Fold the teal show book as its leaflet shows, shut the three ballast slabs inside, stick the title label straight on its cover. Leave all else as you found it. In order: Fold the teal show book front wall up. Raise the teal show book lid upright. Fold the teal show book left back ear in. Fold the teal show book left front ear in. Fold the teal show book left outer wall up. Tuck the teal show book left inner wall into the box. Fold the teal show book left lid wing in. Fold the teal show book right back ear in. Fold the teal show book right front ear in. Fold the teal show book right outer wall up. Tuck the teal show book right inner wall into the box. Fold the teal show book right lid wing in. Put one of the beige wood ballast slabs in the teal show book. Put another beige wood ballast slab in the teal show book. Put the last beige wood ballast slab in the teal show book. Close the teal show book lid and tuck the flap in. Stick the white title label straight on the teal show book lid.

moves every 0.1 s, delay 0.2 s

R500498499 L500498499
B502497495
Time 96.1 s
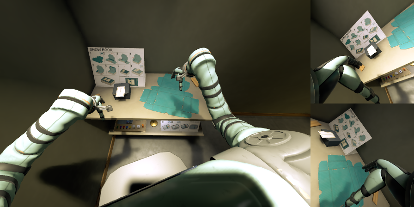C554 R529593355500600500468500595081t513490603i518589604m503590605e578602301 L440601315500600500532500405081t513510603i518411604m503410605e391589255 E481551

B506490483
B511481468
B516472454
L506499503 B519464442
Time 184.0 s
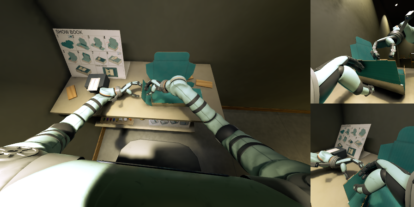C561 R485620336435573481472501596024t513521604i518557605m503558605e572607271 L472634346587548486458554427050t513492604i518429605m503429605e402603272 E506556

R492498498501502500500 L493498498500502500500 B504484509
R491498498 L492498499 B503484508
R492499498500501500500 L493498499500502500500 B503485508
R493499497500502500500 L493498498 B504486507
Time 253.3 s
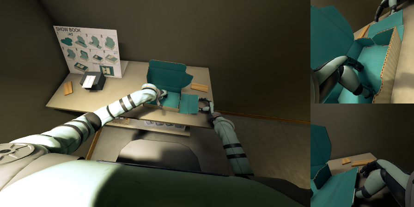C561 R567644330434552554556487582049t512509604i518570605m503570605e586615215 L509645337501600500433501426060t512498604i517425605m503425605e428606286 E506556

R496499497500501501500t501498500 Lt502499500
R494499494500503501500 Lt502498500m502498501
R492499494500503500500 Li500498499
R490499497
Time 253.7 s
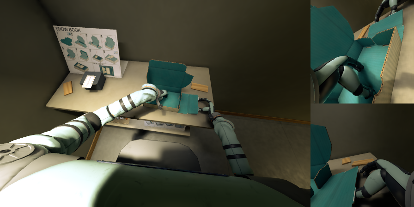C561 R566644329434552554556487582050t513508604i518570605m503570605e584616214 L509645337501600500433501426060t512498604i518425605m503425605e427606286 E506556

R488499501 Lt502498501i500498500m502498502
R488500503
R488499503t501500500 Li500501500
R488499504 Lt502497501i500501500m501497502
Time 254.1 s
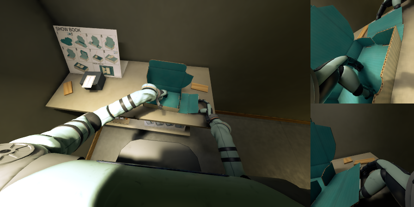C561 R562644327435552556559487580051t513507604i518570605m503570605e577617212 L509645337500600500433500426061t512498604i518424605m503425604e428606286 E506556

R488499504 Li500501500
R487500504t500501500
R486500504 Lm501496502
R488498503501500499500
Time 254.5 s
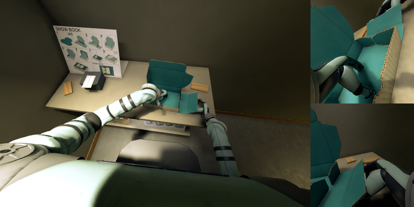C561 R557644328435551556558487580051t513507604i518570605m503570605e572619213 L509645337500600500433500426061t512498604i518424605m503425605e428606286 E506556

R491493503507498498500t500501500 Lt502496500
R494489502512495497500
R495488503514493497500
R495488504514491497500 Lm501496503
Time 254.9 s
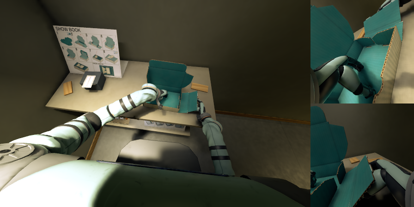C561 R552643329435550557557483580050t513508604i518570605m503570605e570619213 L509645337500600500433501426060t513498605i518424605m504425605e428606286 E506556

R495489504513489497500 Lt502496501
R494490504512488498500
R494492504510487498500
R493492505509486497500i501501500 Lm501495502
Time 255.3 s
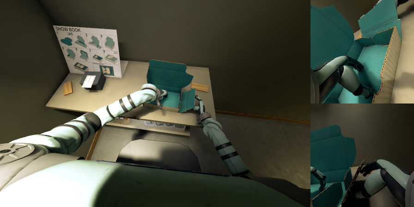C561 R550637330429541558545463581050t513508604i517570605m503570605e591614219 L509645337501600501433501426060t513498604i518424605m504425605e427606286 E506556

R492492506507485497500
R492493506505484496500i502501500
R491494506504483496500
R490494506503483495500 Lm501494501
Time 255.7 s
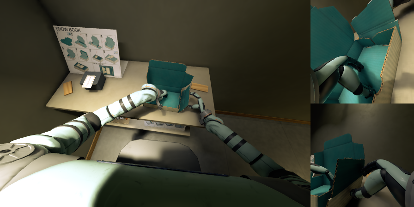C561 R546634332420536548526450582050t513508604i517571605m503570605e608603234 L509645337501600501433501426060t513498605i518424605m503425606e427606286 E506556

R490495506502483494500
R490496505501483494500
R489496505500484493500 Lt502495500
R489496504501484493500i500499500 Lt502495501
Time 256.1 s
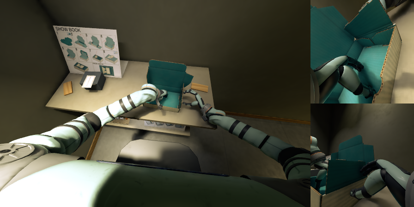C561 R542632333413540528501444583050t513508604i519571605m503570605e614592251 L509645337501600501433501426060t513498605i518424605m503425605e427606286 E506556

R491498505500485494500 Lm501493502
R492501507499487494500i499499500
R493502508498489495500i499500500m501504502
R494503507498491497500 Lt503494500
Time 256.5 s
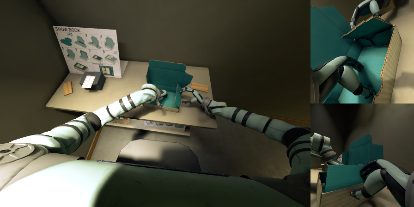C561 R538631334413548509477444580049t513508604i519571605m503568604e615583264 L508645337500600501433501426061t512498605i518424605m503425605e427606286 E506556

R496506504498497501500m500506502 Lm502493502
R497507501499502504500m500505502 L499512499m502493502
R498505501499503504500m499504501
R499503501
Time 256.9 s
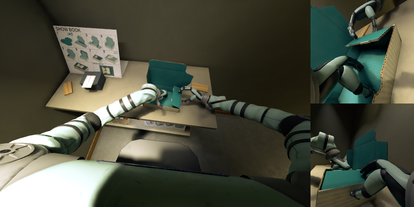C561 R538632336414551498467446578049t513508604i518570605m504570605e613580272 L509645337500600501433501426060t513497605i518424605m503424605e428606286 E506556

hold
hold
Rm498499500
R499502501
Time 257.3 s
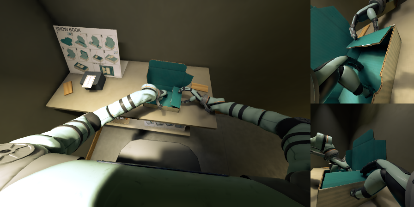C561 R538633336412548500470446578051t513508604i518570605m505574606e612582271 L508645337501600501433501426060t513497604i518424605m504424605e427606286 E506556

R499503500498502501500m497498500
R499503499497503502500m497497500
R499503499496504502500 Lm501494501
R499504499496504501500m498495500
R499504498497504502500m498494500 Lt502496500
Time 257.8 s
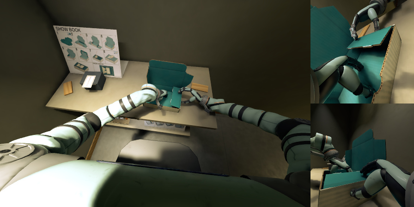C561 R538633335412547501473446580052t513508604i518570605m504575606e612583270 L509645337501600501433501426060t513497604i518424605m504424605e427606286 E506556

R500504498497503502500m499493499 Lt502496501
Rt500499500m499492499
R499502500499501500500m499491499 L500507499t502497501i500499500m500492502
Rm499490498 L500499499t502498501
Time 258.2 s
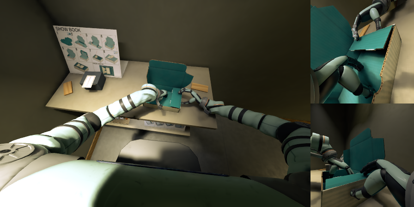C561 R538634334410544503478449583052t513508604i518570605m503575606e613584267 L508645337501600501433501426060t513497604i518424605m504424605e427606286 E506556

R499501500m500490498 L500487499t501494500i500507500m500504501
Rm500490498 L500473500t499491499i500513500m500510499
Rm500491499 L500469498497499496500i500513500m500508498
Rt500502500 L500475495493496491500t499490499i500512500m500508499
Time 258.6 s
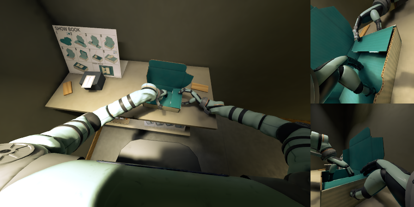C562 R537634334410544503478450584052t513507604i518570605m503572605e613584266 L508642336500600500433500426059t514494605i518425605m504420607e427605285 E506556

L501481495491494487500t499491500i500505500m500510500
L502487496491494486500t500497500i500505500m500512500
Rt500503500 L502490496491494486500t500498500m500505500
L502490495490494485500t500498500m500505500
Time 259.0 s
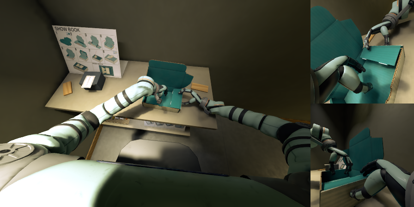C562 R537634334410544503478450583051t513506604i518570605m503570605e613584266 L509631334513599492437501422034t513483604i518440605m504433605e425605286 E506556

L502490495490494485500t501491498i500506499m500502499
L501491495490494486500t500499500i500501500m500502500
Rt500504500m499494499 L501491495491494486500t500497500i500503500m500502500
Rt500504501 L502491495491494486500t501490498i500507498m500505499
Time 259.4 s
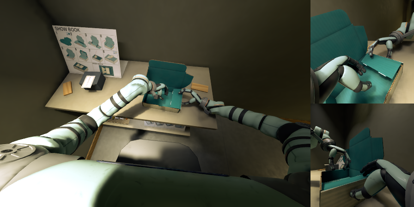C562 R537634334410544503478450584051t513507604i518570605m503570605e613584266 L511627332535591480445502416025t513479604i518443605m504441605e423607282 E506556

L507492494491495487500t500499500i500500499m500501500
Rm499495500 L513495493493496489500t499503501i500496501
Rt500504500 L519498494495497493500
L523501494
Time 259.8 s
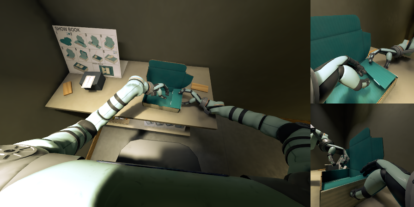C561 R537634334410544503478450584051t512507605i518570605m503570605e613584266 L514623330555578471453501412013t514472603i518449604m504445604e423609277 E506556

Rm500495499 L519501495500500499500t500502500i500499500
L508500497
hold
Rt500503499
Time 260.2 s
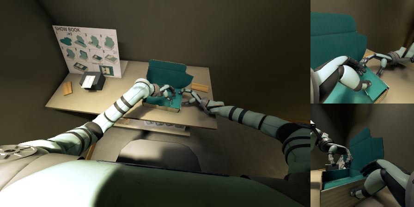C561 R537634334410544503478450583050t513508605i518570605m503570606e612584266 L523623328561573469455500411023t513478605i518443606m504443605e429611276 E506556

hold
Rm499496499 L499502500
L497507500
Rt501502500 L495510500500501500500
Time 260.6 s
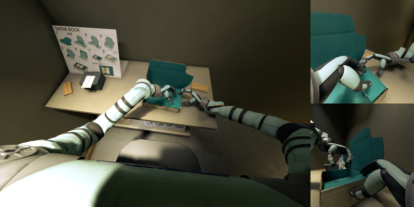C562 R537634334410544503478450584049t512509604i518570605m504570605e613584266 L523623327561573470455500411024t513479604i518443605m504443605e430612276 E506556

L495510500
R498499499501502500500 L496510500500498500500
R498498498504504500500 L497511500501494501500
R499498496506506501500 L499512500502490503500
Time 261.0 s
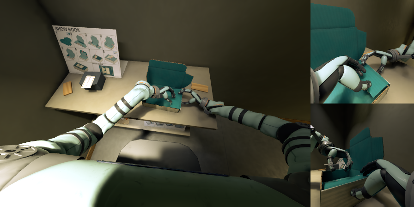C561 R537634334410544503478450584049t512509604i518570605m504570605e613584266 L522627328561573469455500411024t513479604i518443605m504443605e428612275 E506556

R499497496507506501500t501501501m499497500 L502512499502489506500
R499497496507506501500 L504512499502489508500e511503493
R499497497507506501500m500503501 L506512500502489508500m499498501e509500499
R499498498506505500500t501500500m501504500 L507512501502488509500e513501500
